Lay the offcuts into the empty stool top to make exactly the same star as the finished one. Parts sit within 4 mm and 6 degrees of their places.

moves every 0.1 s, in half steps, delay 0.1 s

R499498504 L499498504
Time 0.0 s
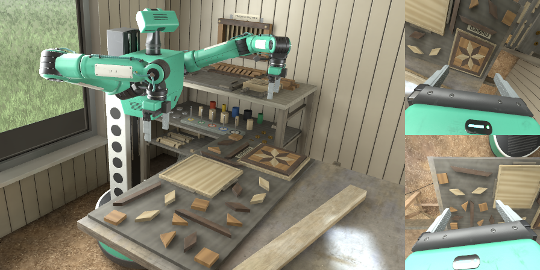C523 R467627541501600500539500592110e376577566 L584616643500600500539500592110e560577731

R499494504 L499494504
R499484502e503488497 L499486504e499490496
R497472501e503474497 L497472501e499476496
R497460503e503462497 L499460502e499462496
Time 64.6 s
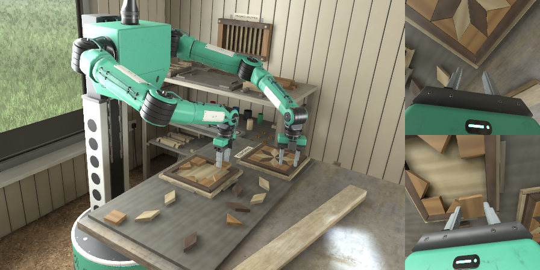C523 R532682598501600500555500583054e469601535 L600678596500600500599500487050e558595675

R500516506
R497508501
R496502499500500500500
hold
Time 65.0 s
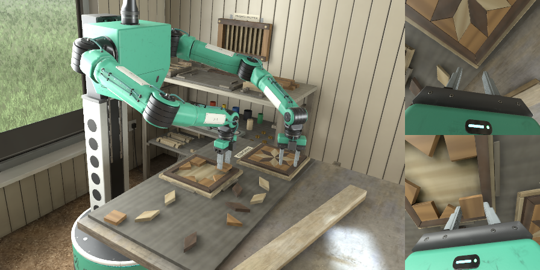C523 R532685600501600500556499583054e469602536 L600678596500600500599500487050e558595675

R498498499
hold
R497502501
R497506501
R496510499
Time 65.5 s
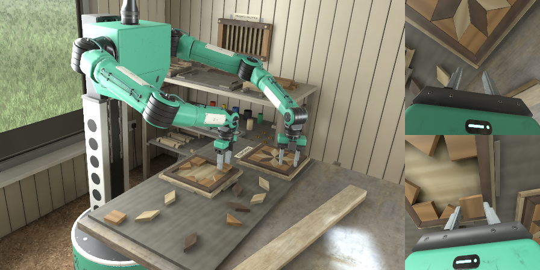C523 R532686600501600500556500583054e469603537 L600678596500600500599500487050e558595675

R498510499
R498510499
R497508501
R502504501
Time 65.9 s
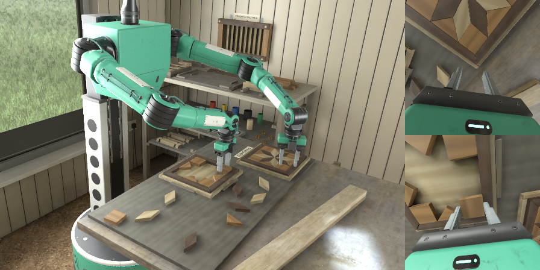C523 R532688600501600500556500583054e469605537 L600678596500600500599500487050e558595675

R506502500500500500510
R504500501500500500507
hold
hold
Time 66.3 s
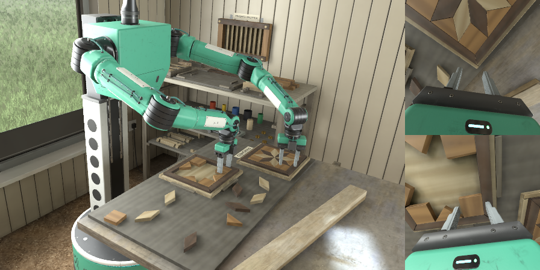C523 R533689600501600500556500583061e470605538 L600678596500600500599500487050e558595675

hold
hold
R498488499
R497478495500502500490
R498468474
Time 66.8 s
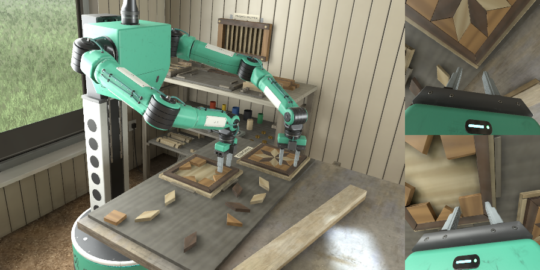C523 R533687600501600500556500583051e470604537 L600678596500600500599500487050e558595675

R498468449500502500500
R498476423500504500500e473478460
R498490404500506500500e466482455
R499496396500508500500e462488456
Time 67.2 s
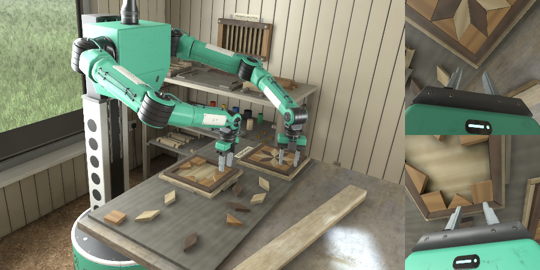C523 R533682585501600500559500581051e464599529 L600678596500600500599500487050e558595675

R499498396500510500500e461494460
R501496397500512500500e463494465 L497496501
R501498397500512500500e466496470
R501498397498512499500e465494472
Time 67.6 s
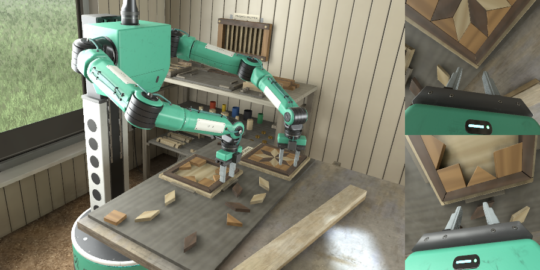C523 R534682562500600500565500576051e455598520 L600678596500600500599500487050e558595675

R499498396498514499500e470500477
R499498396500514500500e473498480
R499498394500512500500
R499498394500512500500
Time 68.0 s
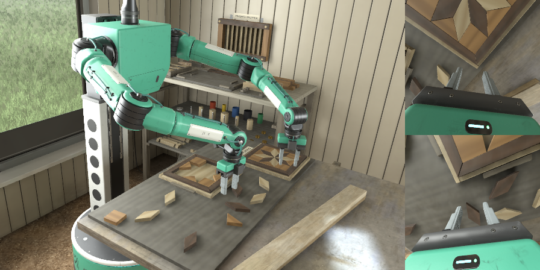C523 R534682539500600500572500569051e449597515 L600678596500600500599500487050e558595675

R500500399500510500500
R500502405498508499500
R499506415498506499500
R498516436498506499500e504508506
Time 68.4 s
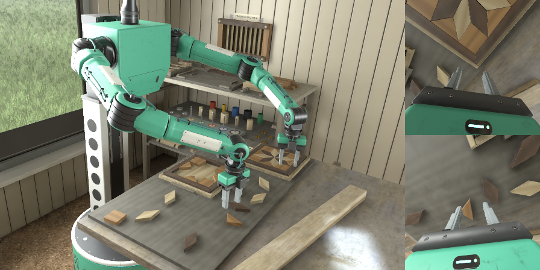C523 R535683519500600500576500565051e446598513 L600678596500600500599500487050e558595675

R499524458
R500516481501502498500
hold
hold
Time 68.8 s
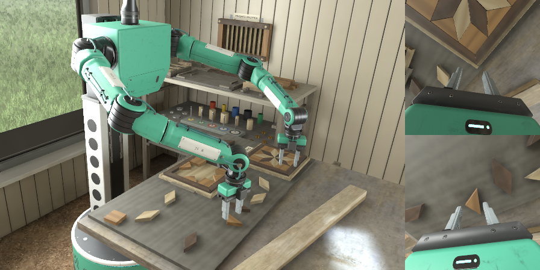C523 R535687513501600501578499563051e446599514 L600678596500600500599500487050e558595675

hold
hold
hold
R497512501
R497526501
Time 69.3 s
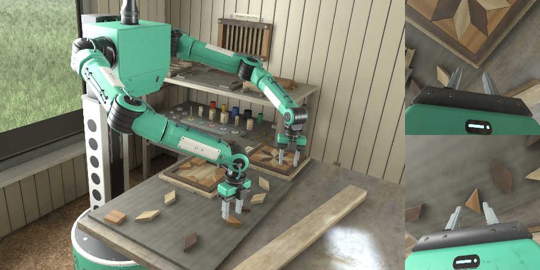C523 R535687513501600500578499563051e446600514 L600678596500600500599500487050e558595675

R499526502
R499516502
R499508502
hold
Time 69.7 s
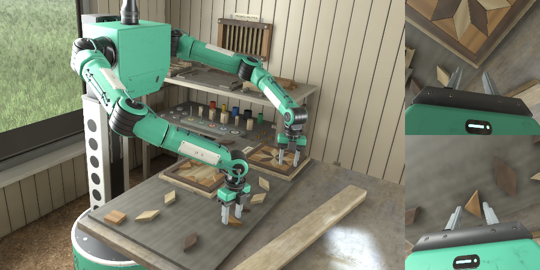C523 R535692513501600500578499563051e447602515 L600678596500600500599500487050e558595675

hold
R497496501500500500483
hold
hold
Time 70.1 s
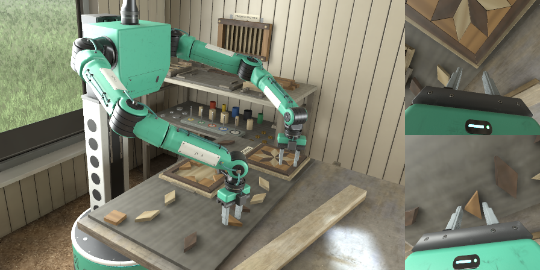C523 R535692513501600500578499563037e447602515 L600678596500600500599500487050e558595675

R497498501
R497494501498500499495
R497474501
R499452504500500500500
R496444520e499470489
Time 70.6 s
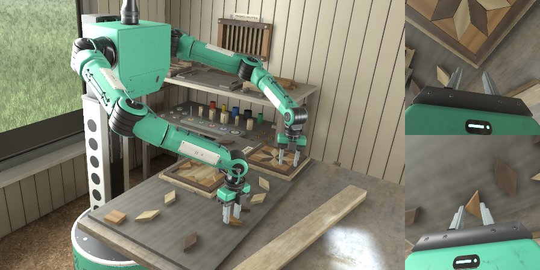C523 R535689513501600500578499563037e446600514 L600678596500600500599500487050e558595675

R492448544499496502500
R487462571
R485480596502494501500
R484494606502494501500
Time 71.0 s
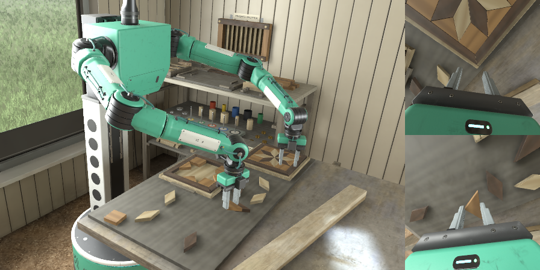C523 R533680524501600499576500565037e444595512 L600678596500600500599500487050e558595675

R483498608500492500500e516500509
R483500608500490500500
R483498608500490500500
R481498608502490501500
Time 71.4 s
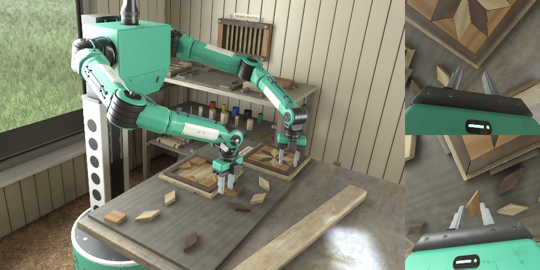C523 R530680544501600499573500569037e446595513 L600678596500600500599500487050e558595675

R481498608502488501500
R483498608500488500500e537508529
R483498608500488500500e540504532
R483498608500488500500e539508534
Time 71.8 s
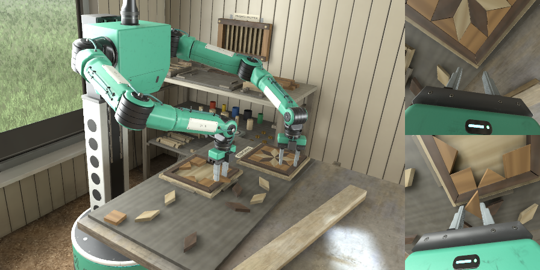C523 R526680570501600500566500575037e454597519 L600678596500600500599500487050e558595675

R481500608500488500500e542514539
R482498606500490500500e541514541
R484498604502492501500e544512546
R485500596502494501500
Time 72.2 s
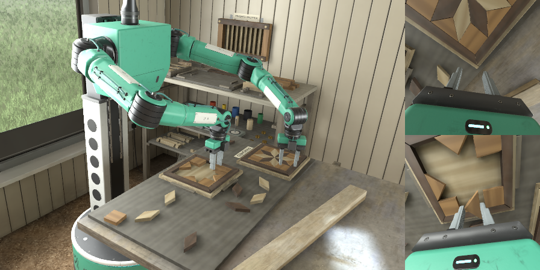C523 R523680593501600500560500580037e463599528 L600678596500600500599500487050e558595675

R485504583500494500500
R488512561500494500500
R491520539
R496520520
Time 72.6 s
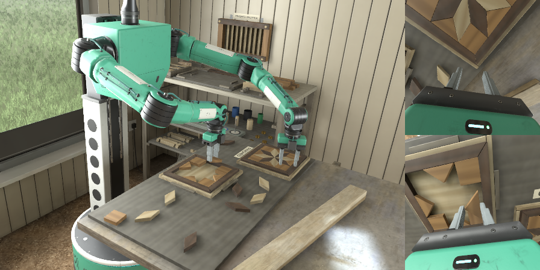C523 R520682609500600500556500583037e469603536 L600678596500600500599500487050e558595675

R496516507
R497508501
R498502499
hold
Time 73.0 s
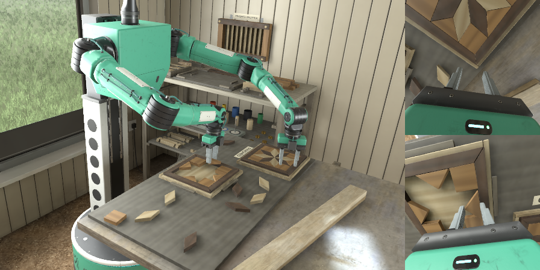C523 R520685611500600500556500583037e469604537 L600678596500600500599500487050e558595675

hold
R498502499
R498504499
R498508499
R498510499
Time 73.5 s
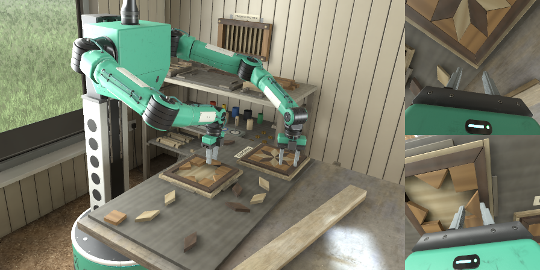C523 R520686611500600500556500583037e469605537 L600678596500600500599500487050e558595675

R498512499
R497510501501500498500
R499506504
R501502504500500500510
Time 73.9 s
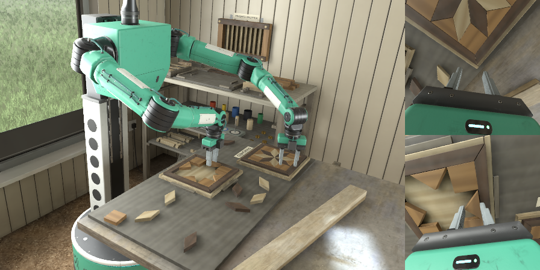C523 R520688611501600500556499583037e469607538 L600678596500600500599500487050e558595675

R499500502500500500507
R499498502
hold
hold
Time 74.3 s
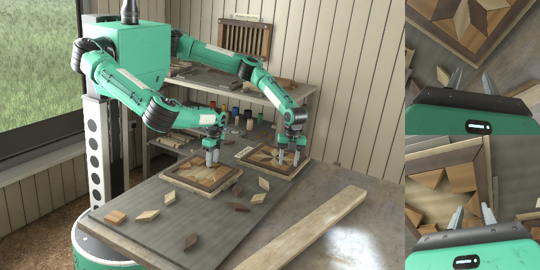C523 R520689611501600500556499583044e469607538 L600678596500600500599500487050e558595675

hold
R498488499
R495478496500500500522
R480470479e489478475
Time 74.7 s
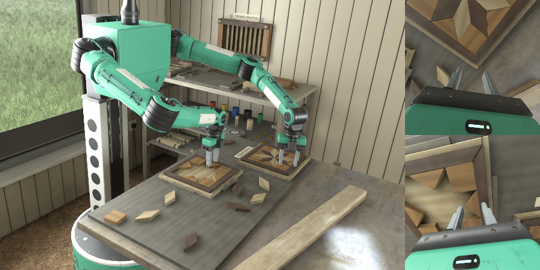C523 R520687611501600500556499583054e469606537 L600678596500600500599500487050e558595675

R461468458500498500500e472472453
R443476437e450476435
R429490422e434484427
R423496413500498500500e422482424
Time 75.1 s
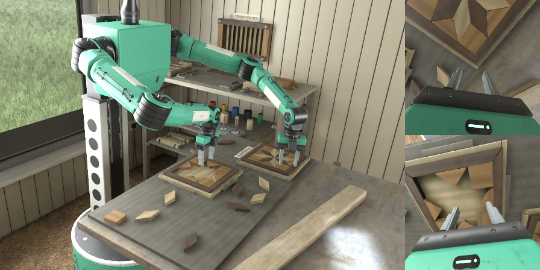C523 R509682598501600500555499583066e459601524 L600678596500600500599500487050e558595675

R425498416
R425498416499498502500
R423500415499496502500
R425498416e406476446
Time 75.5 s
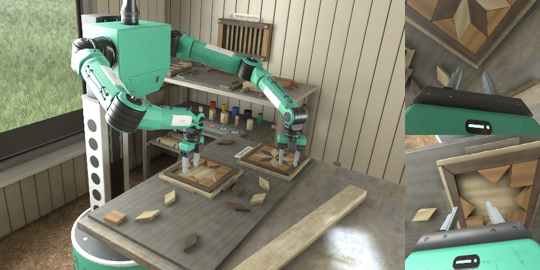C523 R494682580501600500553499585066e440597510 L600678596500600500599500487050e558595675

R425498416500498500500e403472451
R425498416500496500500e400474458
R426500418e396480465
R425500416499496502500e392476470
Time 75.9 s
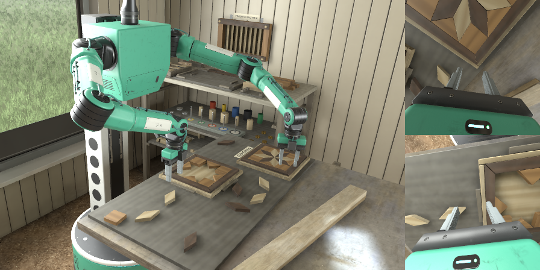C523 R480682564501600500551499586066e423593502 L599678596500600500599500487050e558595675

R427498417499496502500e393476479
R426498418498496499500e391472485
R426498418498496499500
R425498416
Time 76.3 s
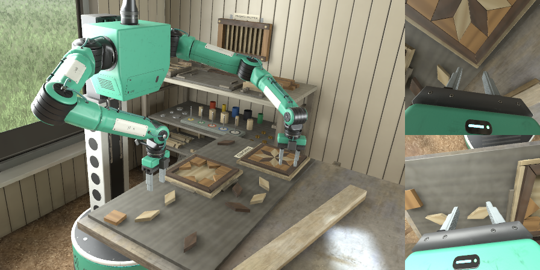C523 R462682543501600500549500587066e393586496 L599678596500600500599500487050e558595675

R425498416499498502500
R427500417
R428500419500498500500
R431502422
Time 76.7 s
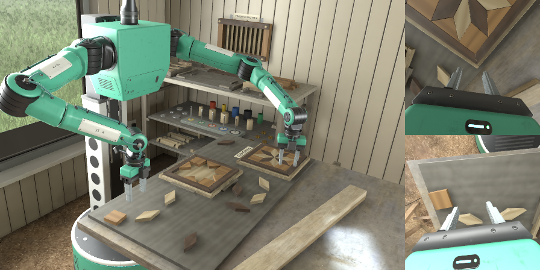C523 R446682525501600500547500588066e369582499 L599678595500600500599500487050e558595675

R435506428500498500500
R451516446
R467524466497498501500e488498504
R484518484e505496497
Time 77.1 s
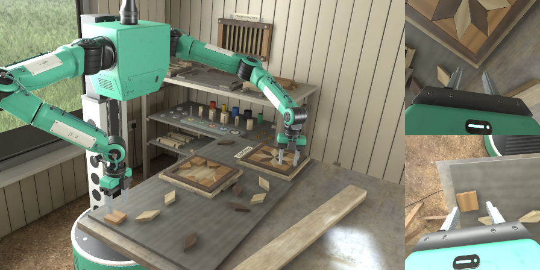C523 R435686512501600500546500589066e357580502 L599677595500600500599500487050e558595675

hold
R499498502500500500500
hold
hold
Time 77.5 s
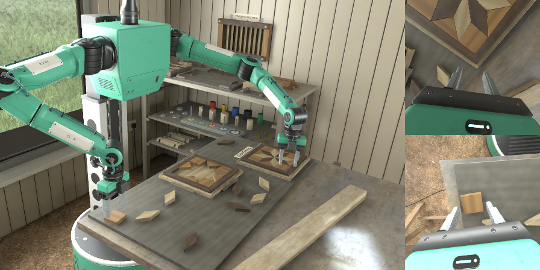C523 R435687511501600500546500589066e358580502 L599678595500600500599500487050e558595675

hold
hold
R501498504
R503496505
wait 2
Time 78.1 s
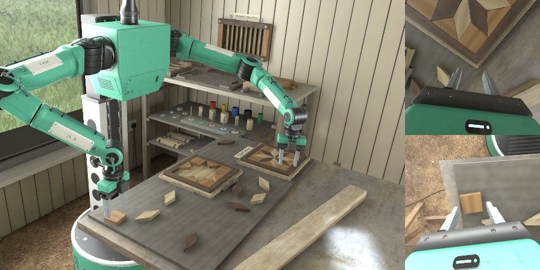C523 R435687512501600500546500589066e358580502 L599678595500600500599500487050e558595675

hold
R497514501
R498526499
R498526499
R499518502
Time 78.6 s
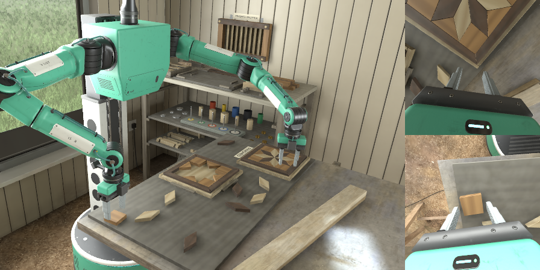C523 R435690511501600500546500589066e360581502 L599678595500600500599500487050e558595675

hold
hold
hold
R499498502500500500483
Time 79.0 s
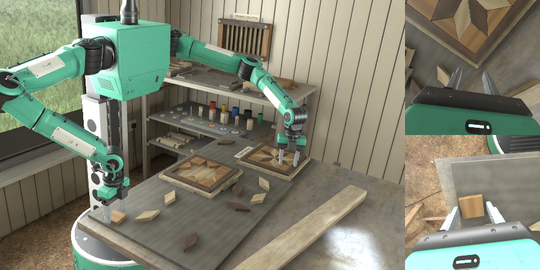C523 R435692511501600500546500589066e361581501 L599678595500600500599500487050e558595675

hold
hold
hold
R499486502 L485500495
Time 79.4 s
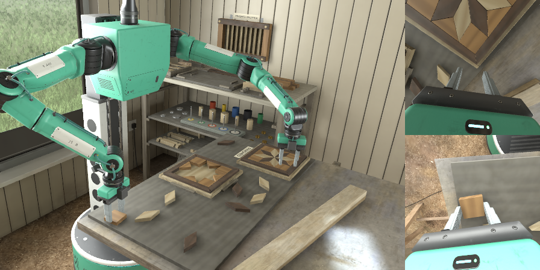C523 R435692511501600500546500589054e361581501 L599678595500600500599500487050e558595675

R499464502500500500494 L462504481
R505448510 L439508469
R513444523 L421512459e491502476
R528454547500502500500 L419516458
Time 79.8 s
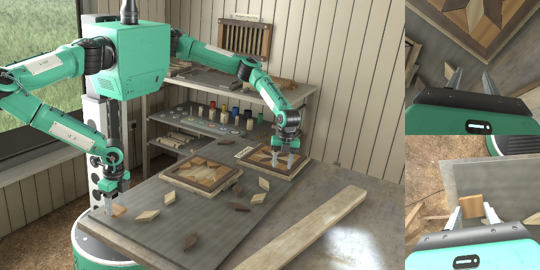C523 R436683513501600500546500589054e357580502 L588680589501600500599500487050e558596672

R544472570 L425518460
R554488583499502502500e580508474 L437526467500500500500
R557494589500502500500e595508475 L459530478
R559496589500504500500e598514478 L476524490
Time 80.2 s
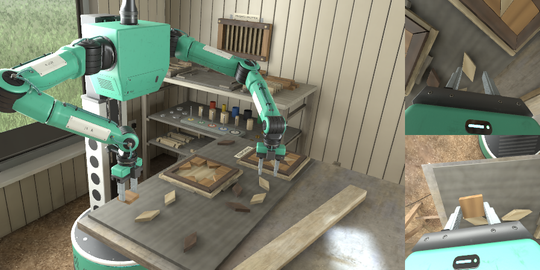C523 R447680529500600499547500588054e371581498 L575685581501600501599499487050e555599667

R556498590500504500500e602526485 L488512498
R554498590500504500500e602524490
R555498588501504498500e608524498
R555498588501504498500e610528505
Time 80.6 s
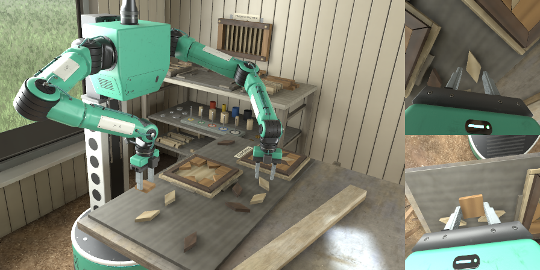C523 R459680548500600499550500586054e393586496 L574687580501600500599499487050e554599666

R557498589500504500500e613528510
R558498587500504500500e612530518
R556498586500504500500e609530526
R556498586501504498500e606526531
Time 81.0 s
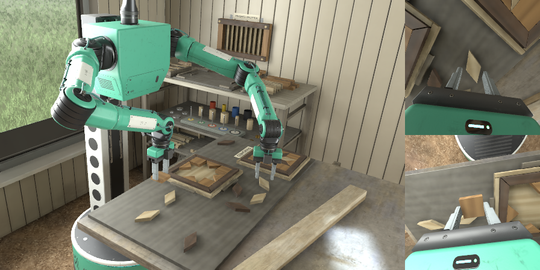C523 R472680567500600499553500585054e417592500 L574687581501600500599499487050e554600666

R557498589501504498500
R553500583
R547504575500502500500
R537508559
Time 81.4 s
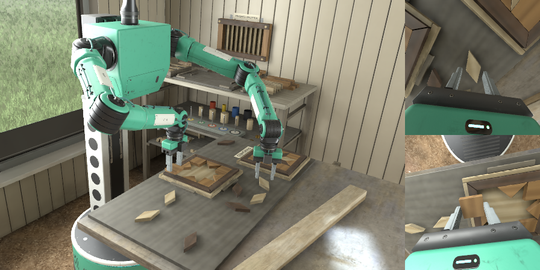C523 R483680584501600500555500583054e437598509 L574687581501600500599499487050e555600666

R526516542500502500500e545518530
R515520526e527514520
R503520509
R497514503
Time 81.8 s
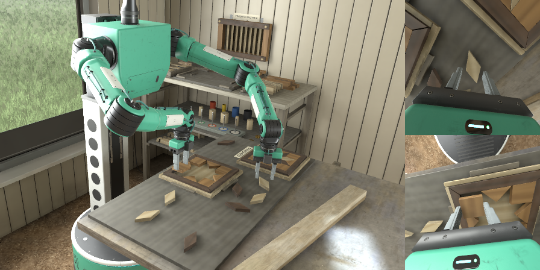C523 R487684591500600500556500583054e444602514 L574687581501600500599499487050e554600666

R498504499501500498500
hold
hold
hold
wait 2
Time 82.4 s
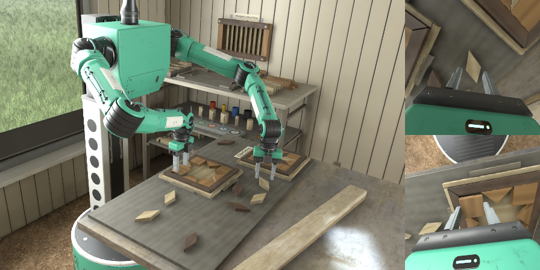C523 R487685591501600500556500583054e444602513 L574687581501600500599499487050e554600666

R498498499
hold
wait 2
R497502501
R495506503
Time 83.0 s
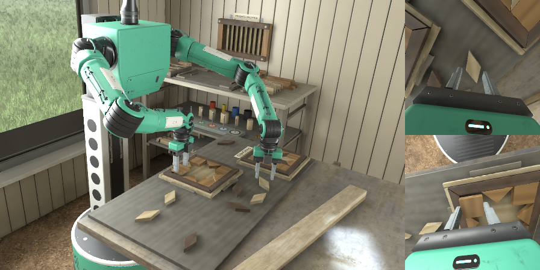C523 R487685590501600500556500583054e443602513 L574687581501600500599499487050e554600666

R495510503
R497512501 L499500502
R499512502 L501512503
R499510502 L501526503
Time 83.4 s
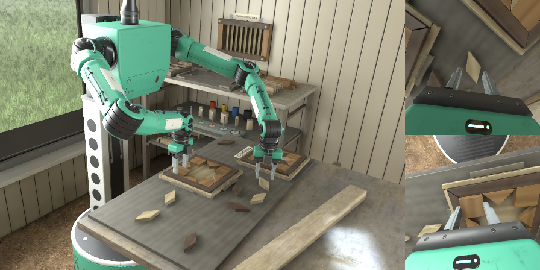C523 R487688591501600500556500583054e443604514 L574688581501600500599499487050e554600666

R496504501 L499526502
R494502500 L499518504
R494500500
L499500502
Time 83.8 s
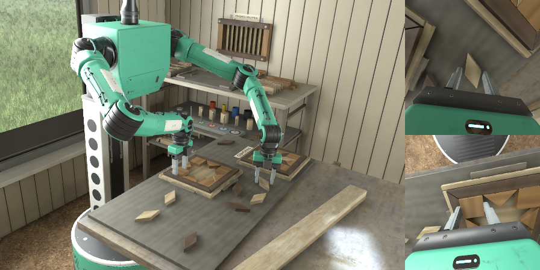C523 R486689591501600500556499583054e443605514 L574693581501600500599499487050e553603665

hold
R496498501499500502510 L498498499500500500483
R496498501499500502507
hold
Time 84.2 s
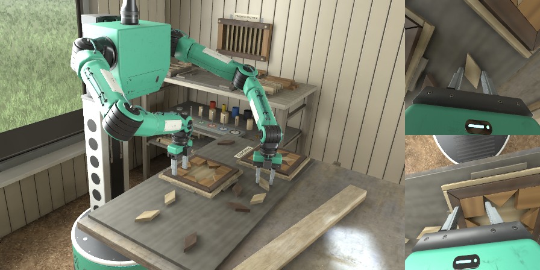C523 R486689590501600500556500583061e443605514 L574693581501600500599499487037e553603665

hold
hold
L499498502498500499494
hold
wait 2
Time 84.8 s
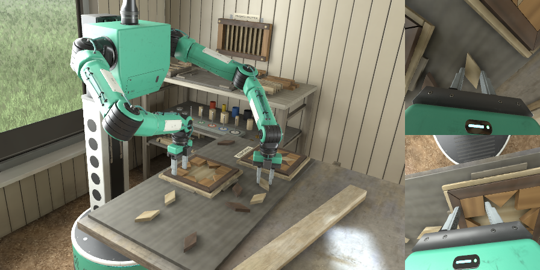C523 R486689590501600500556500583061e443605514 L574693581501600500599499487037e553603665

R500490500
R499478496501498498490 L499494502
R503470473501486498500 L499474502
R505468447500472500500 L495452503500498500500
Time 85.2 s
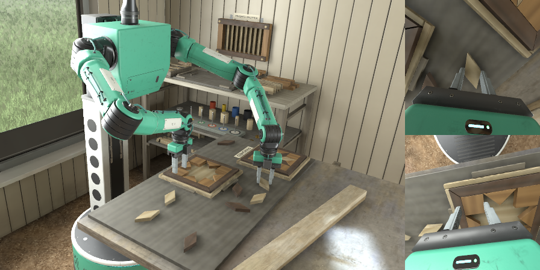C523 R486686589501600500554499584051e442604513 L574692581501600500599499487037e553603665

R511476417499466502500e463444465 L477442505500484500500e513470511
R513490399500464500500e451448465 L454446512502472501500e515468518
R514496389500464500500 L427462518500466500500e513478523
R512498388500462500500 L401482524500464500500e509492522
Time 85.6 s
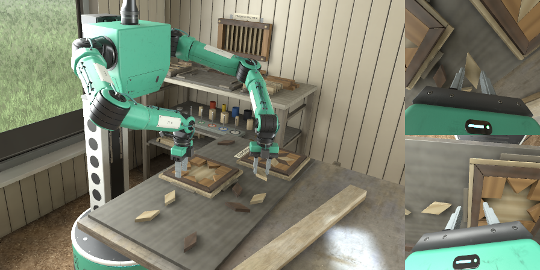C523 R489682571501600500532499595051e434593506 L568681582501600500600499501037e556597669

R514498389500462500500 L388494526500462500500e505502516
R513500391498462499500 L388498526501462503500e501508509
R514498389498462499500 L389500529501462503500e499512508
R514498389498460499500 L390500527499462502500e497512501
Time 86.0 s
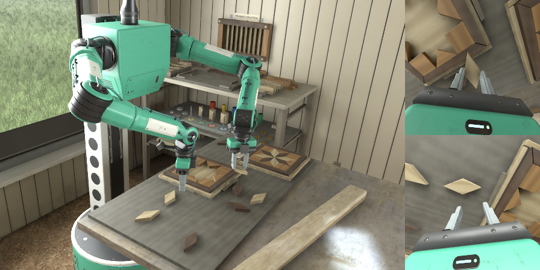C523 R492682544501600500501500600051e421585500 L542680588501600500595499532037e558596675

R514498389500460500500 L388500526500460500500
R515498391500460500500 L390498527500460500500
R514498389498462499500 L390498527500462500500
R515498391498462499500 L392500525499462502500e487526481
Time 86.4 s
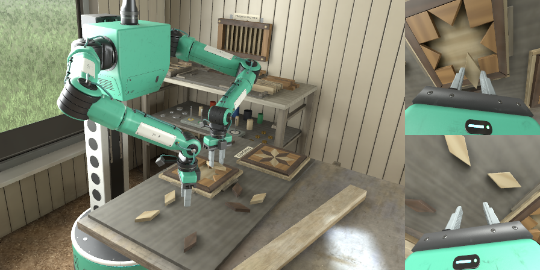C523 R496682519501600500472500596051e415583498 L518680593502600500582499557037e557600673

R515498391498462499500 L399502523499462502500
R515498393498462499500 L413504522502464501500
R514500395500462500500e513506504 L433512518502464501500
R512504407500464500500e523512506 L456520513500466500500
